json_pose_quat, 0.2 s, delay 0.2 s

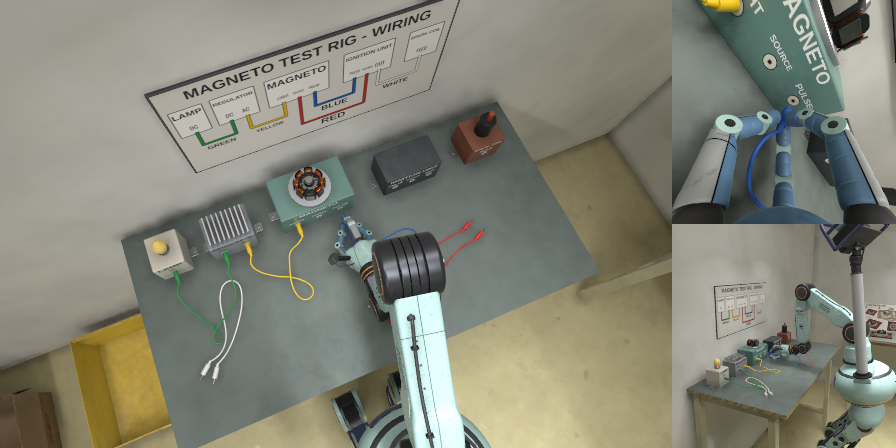R 521 -64 861, 94 0 -34, 17 -87 47, 7, tips 0 -13 145, 9 5 144, -10 5 144. Base. Camera 179 115 2003, 29 -13 -95, -38 -93 1
{"arm": {"position": [0.521, -0.064, 0.861], "rotation": [0.146, 0.792, 0.211, 0.554], "gripper": 0.007, "thumb": [0.000, -0.013, 0.145], "index": [0.009, 0.005, 0.144], "middle": [-0.010, 0.005, 0.144]}, "base": [0.000, 0.000, 0.000]}

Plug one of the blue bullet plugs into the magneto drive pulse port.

{"arm": {"position": [0.527, -0.065, 0.864], "rotation": [0.141, 0.808, 0.216, 0.530], "gripper": 0.000, "thumb": [0.000, 0.000, 0.138], "index": [-0.005, -0.003, 0.135], "middle": [0.005, -0.006, 0.133]}}
